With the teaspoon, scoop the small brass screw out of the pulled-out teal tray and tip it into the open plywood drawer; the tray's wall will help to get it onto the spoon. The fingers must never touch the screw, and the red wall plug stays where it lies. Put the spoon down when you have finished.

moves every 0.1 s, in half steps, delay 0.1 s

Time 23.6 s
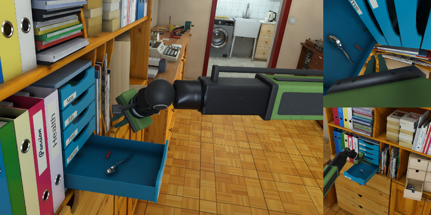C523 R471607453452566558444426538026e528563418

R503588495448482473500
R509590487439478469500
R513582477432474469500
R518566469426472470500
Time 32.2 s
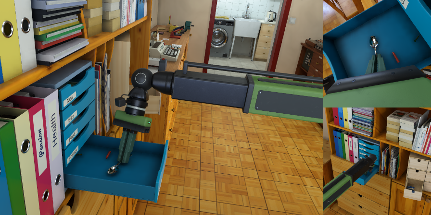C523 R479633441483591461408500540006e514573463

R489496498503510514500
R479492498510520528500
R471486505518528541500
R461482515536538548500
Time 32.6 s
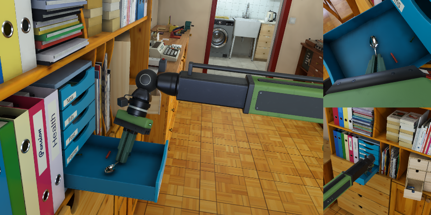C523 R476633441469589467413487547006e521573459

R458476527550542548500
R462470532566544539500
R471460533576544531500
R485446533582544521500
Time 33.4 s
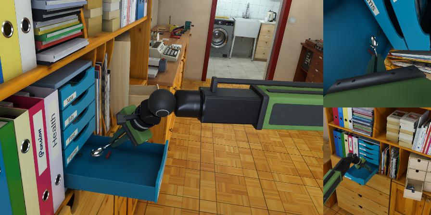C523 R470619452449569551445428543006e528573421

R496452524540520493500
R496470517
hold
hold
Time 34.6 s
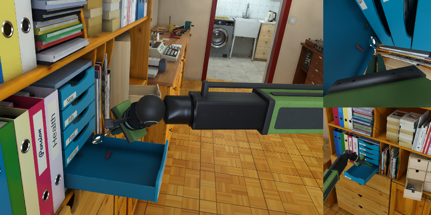C523 R469613455456560567446423534006e523573414

R500546500e498548499
R500546500e498546499
R500532500e498532499
hold
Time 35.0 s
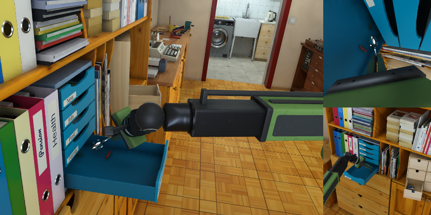C523 R469620455456560567446423534006e523580414

hold
hold
R491500503501498498500
R480502508
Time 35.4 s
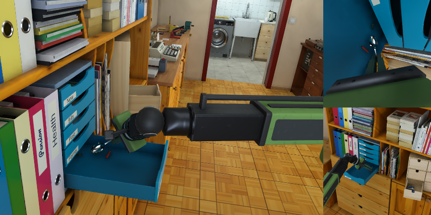C523 R469621455456560567446423534006e523581414

R469502511
R460502510
R456502509
R456504509497498501500
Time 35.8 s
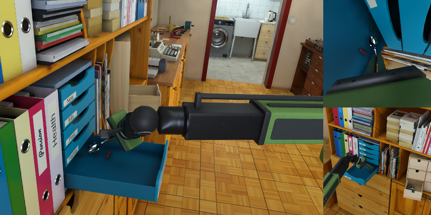C523 R464621457456561566445423534006e517581416

R458512513493500500500
R462518513487500498500
R471522512487500498500
R480522508487500498500
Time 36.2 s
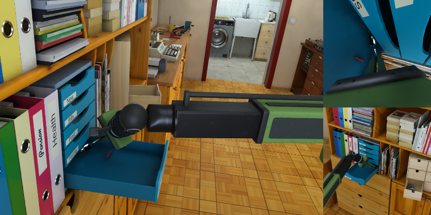C523 R457623458457564564445425537006e511581419

R489514502
R496508499494500501500
R499504494
R500502493
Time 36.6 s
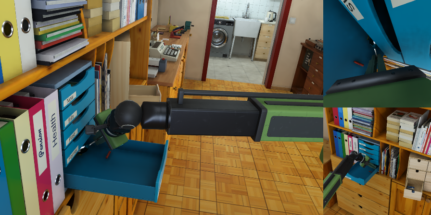C523 R455626459457567561445427541006e509581421

R501500488
R501500488
R501500488500496500500
R499500487500490500500
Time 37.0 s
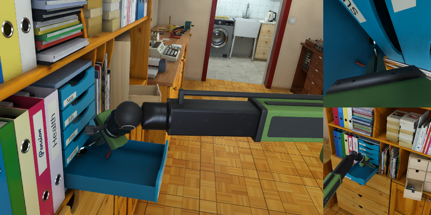C523 R455626457457567560445427541006e509581420

R497500486500484500500
R497500483500476500500
R498500482500470500500
R497500479500464500500
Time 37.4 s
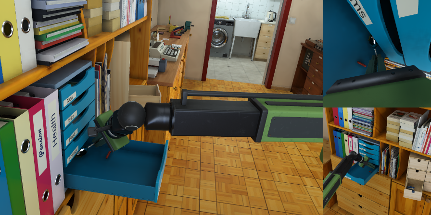C523 R455626455451567556441427536006e513581421

R497500479500462500500
R498500477500460500500
R501500477500462500500
R505500474500466500500
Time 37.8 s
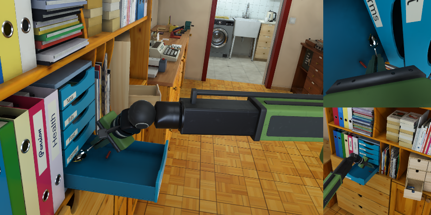C523 R455626451441567544435428522006e520581424

R510500471500476500500
R514500468
R519500467500498500500
R523500465500506500500
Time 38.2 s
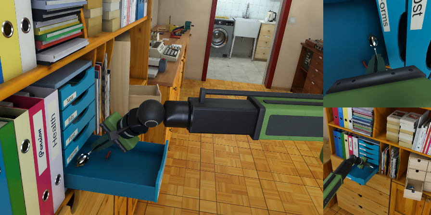C523 R456626447436567537432428514006e525581424

R527500463500520500500
R531500461500534500500
R530500458500544500500
R529500459500550500500
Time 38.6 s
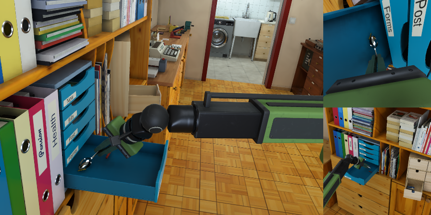C523 R461626441440567544435428522006e525581413

R526500460500550500500
R522500459500548500500
R520500458500548500500
R518500459500548500500
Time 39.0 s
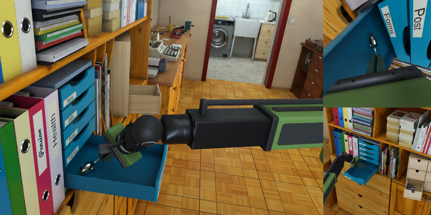C523 R465626434454567558443428539006e519581400

R514498457500548500500
R510498459501544498500
R506500466501530498500
R503500478
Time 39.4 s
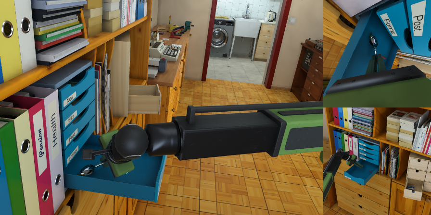C523 R468626427471567568455427552006e510581388

R501500488500506500500
hold
hold
R500500500
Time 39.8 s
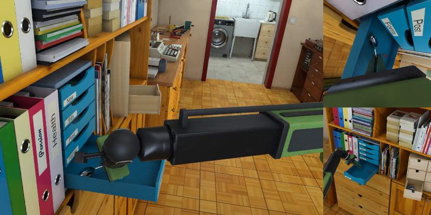C523 R468626425474567569457427554006e509581387

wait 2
R501500510500500500497
R502500518
hold
R502500511
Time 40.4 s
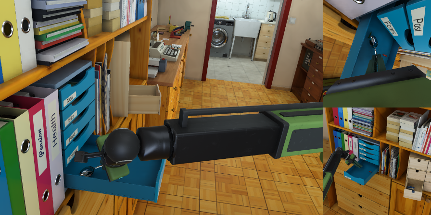C523 R468626427474567569457428554006e509581388

hold
hold
hold
hold
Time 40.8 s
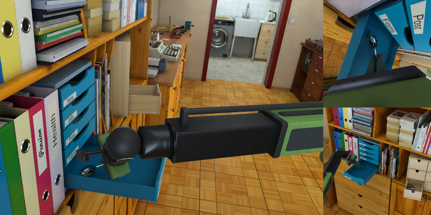C523 R468626428474567569457428554006e510581389

R500498500
R500490500e498490499
R500478500e498478499
R500468500e498468499
R500470500e498470499
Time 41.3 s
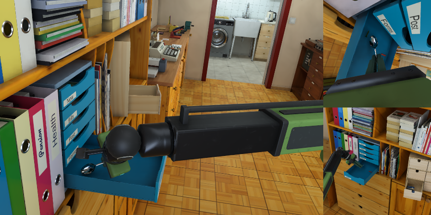C523 R468623428474567569457428554006e510578389

hold
hold
hold
hold
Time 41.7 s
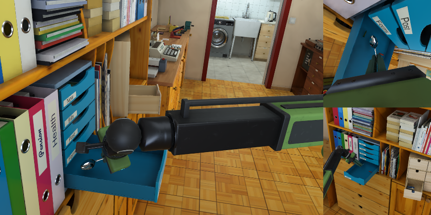C523 R468621428474567569457428554006e510576389

R495504504499492494500
R492508509501484488500
R487512513499476483500
R486514514499474483500
R487512516499474483500
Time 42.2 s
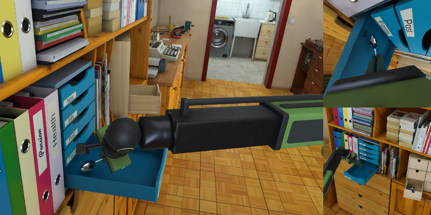C523 R467622429472569567448431550006e509576392

R490510512499478487500
hold
R496504502
hold
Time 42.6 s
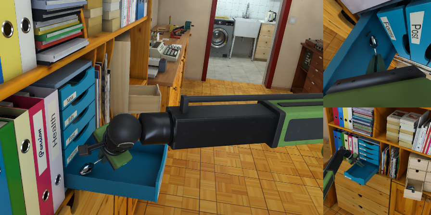C523 R465624431470571563438435544006e510576395

R499500502501498498500
hold
hold
hold
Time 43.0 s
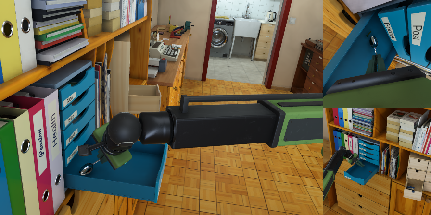C523 R465624431470571563437435543006e509576395

R499500487
R496500473
R494500462
R493500460
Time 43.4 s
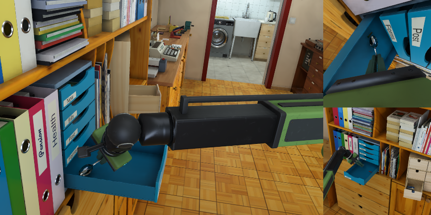C523 R465624428470571563437435543006e509576392

R495500461
R495500463
R495500471
R496502473
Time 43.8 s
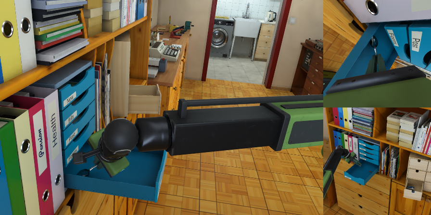C523 R464624422470571563437435543006e508576387

R497502479
R497500483
R499500487
R498502492499500502500
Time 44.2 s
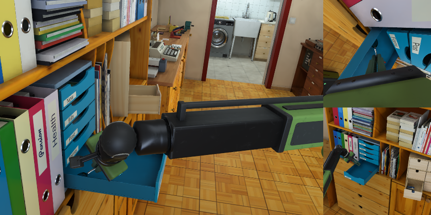C523 R463624419470571563437435543006e507576384

R501510498489496509500
R503516507478492519500
R504522512469488525500
R504522515465488525500
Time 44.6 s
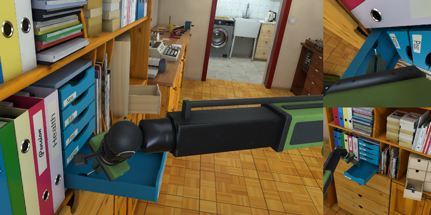C523 R464626419462574555441435547006e513576390

R503522514462490521500
R501520513462492518500
R499518509462492513500
R499518509462494511500
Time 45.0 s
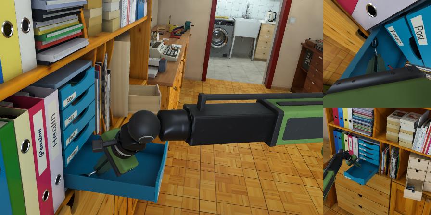C523 R464629422451579536445439558006e521576403

R498516506461494508500
R498514506461494508500
R498510503461496505500
R498506503461496505500
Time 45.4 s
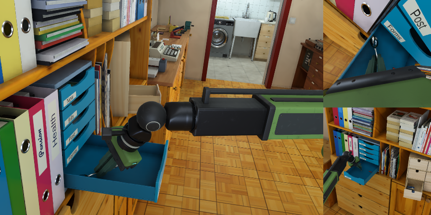C523 R464631422447583517445451568006e524576415

R496504502461496505500
R497500501460496502500
R498500499460496500500
R500500500460496495500
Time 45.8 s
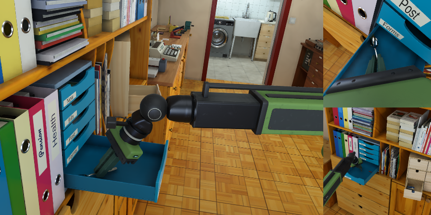C523 R463632423445584497445466576006e525576426

R504498505467496495500
R509496508473496497500
R515494510475498498500
R519492510473498497500
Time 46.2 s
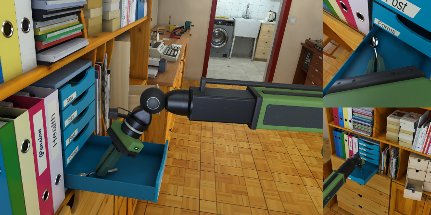C523 R465632423447583482442481580006e525576436

R522488510471498497500
R526484508468496498500
R528478509466496497500
R529476507464496496500
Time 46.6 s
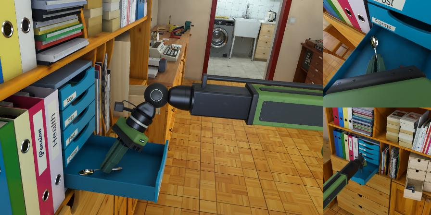C523 R469629425449580467441496581006e527576446

R526474508466496497500
R524472507469498496500
R522474507473498497500
R516478508479498498500
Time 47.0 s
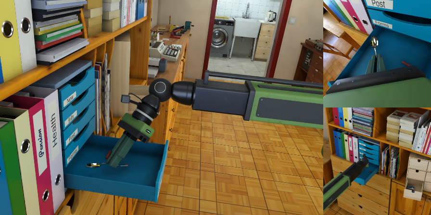C523 R473625426452574453440512579006e530576455

R510486507487498498500
R505492503
hold
hold
